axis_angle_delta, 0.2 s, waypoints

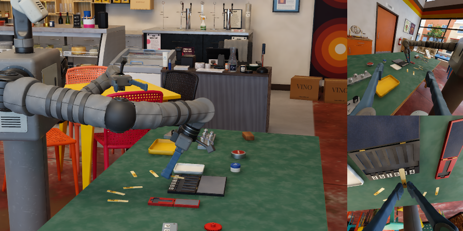R 516 -77 53, -44 6 -90, -11 -99 -1, 11. L 324 474 245, 46 -89 -7, -88 -46 5, 124. Camera 608 -1700 659, -4 97 -24, 100 4 0

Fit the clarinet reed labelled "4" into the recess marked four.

right position: 3.7 -3.5 -1.2; rotation: -0.48 -0.06 0.88 0.8; gripper: 0.8
left position: 0.0 0.0 0.0
